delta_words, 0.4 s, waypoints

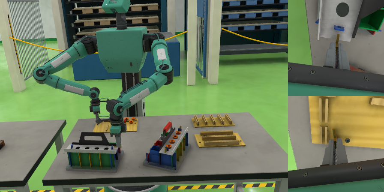R -376 782 1677, 0 100 1, 25 1 -97, 4. L -165 683 1158, 0 100 1, 13 -1 99, 4. Base. Camera 815, -2 34 94, 100 5 0

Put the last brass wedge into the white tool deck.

R left 3 up 49 near 15 cw 1 close 4 L right 0 close 4 B500500500
